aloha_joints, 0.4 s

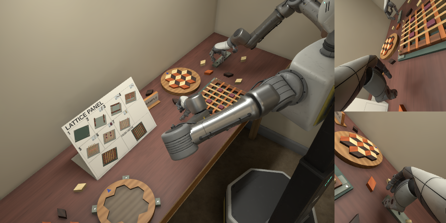R joints 87 46 -126 91 14 -20 102, 722 -146 873, 8 -4 -100, 87 49 5, 26, tips 15 30 134, 26 71 136, 6 72 135, -11 43 71. L joints 21 82 -65 133 1 -46 53, 485 335 887, 24 25 -94, -82 58 -5, 21, tips 14 -25 134, 17 -77 136, 7 -47 80, -11 -43 71. Torso joints 771. Base. Camera -310 999 1966, 57 -41 -71, -60 -80 -2
[0.367, 1.431, -1.138, 2.329, 0.016, -0.798, 0.927, 0.20, 0.014, -0.025, 0.134, 0.017, -0.077, 0.136, 0.007, -0.047, 0.080, -0.011, -0.043, 0.071, 1.519, 0.801, -2.196, 1.583, 0.236, -0.344, 1.789, 0.25, 0.015, 0.030, 0.134, 0.026, 0.071, 0.136, 0.006, 0.072, 0.135, -0.011, 0.043, 0.071, 0.771, 0.000, 0.000, 0.000]

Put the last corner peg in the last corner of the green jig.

[0.364, 1.426, -1.139, 2.323, 0.010, -0.796, 0.928, 0.20, 0.014, -0.025, 0.134, 0.017, -0.077, 0.136, 0.007, -0.047, 0.080, -0.011, -0.043, 0.071, 1.489, 0.853, -2.230, 1.452, 0.295, -0.295, 1.830, 0.26, 0.015, 0.029, 0.135, 0.026, 0.071, 0.136, 0.006, 0.073, 0.135, -0.011, 0.042, 0.071, 0.774, 0.000, 0.000, 0.000]
